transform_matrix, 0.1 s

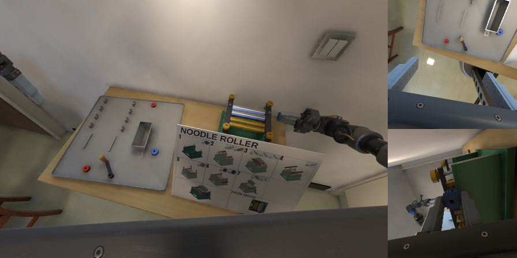R 537 -406 114, 32 95 0, 0 0 -100, 30. L 421 400 396, 0 0 -100, -17 -98 0, 110. Base. Head -3 56. Camera 121 -4 669, 56 -3 -83, -5 -100 0
right matrix: 0.948 0.000 0.318 0.537 -0.318 0.003 0.948 -0.406 -0.001 -1.000 0.003 0.114; gripper: 0.030
left matrix: 0.985 -0.173 0.000 0.421 -0.173 -0.985 -0.002 0.400 0.000 0.002 -1.000 0.396; gripper: 0.110
base: 0.000 0.000 0.000
head: -0.055 0.977

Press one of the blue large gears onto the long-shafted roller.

right matrix: 0.948 0.000 0.317 0.538 -0.317 0.003 0.948 -0.404 -0.001 -1.000 0.003 0.115; gripper: 0.000
